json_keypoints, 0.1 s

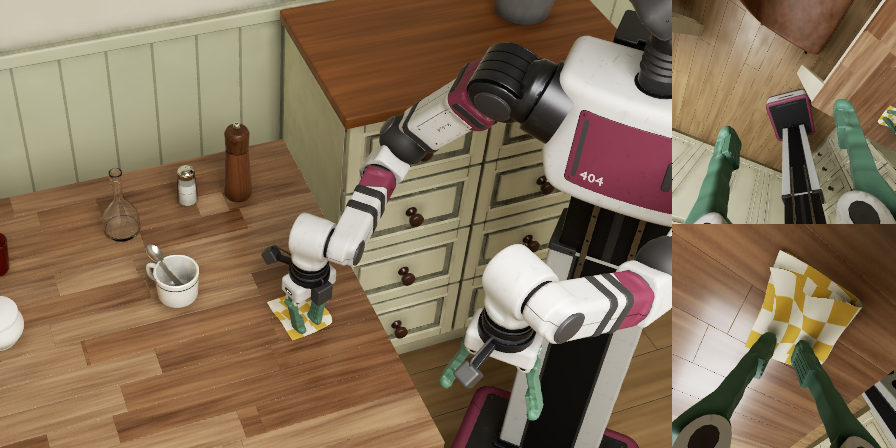R 228 -448 16, 0 0 -100, -89 45 0, 19. L 522 -65 387, 0 0 -100, 0 -100 0, 100. Camera 1413 52 1532, -66 -26 -70, -40 91 5
{"right": {"points": [228.0, -447.7, 136.4, 245.6, -457.0, 16.5, 210.6, -439.5, 16.4]}, "left": {"points": [522.3, -64.7, 507.3, 522.5, -124.9, 387.4, 522.3, -4.9, 387.2]}}

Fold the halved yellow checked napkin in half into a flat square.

{"right": {"points": [228.3, -447.9, 132.3, 248.0, -457.6, 12.2, 207.7, -437.5, 12.4]}, "left": {"points": [523.1, -66.2, 507.1, 523.1, -126.2, 387.1, 523.0, -6.2, 387.0]}}
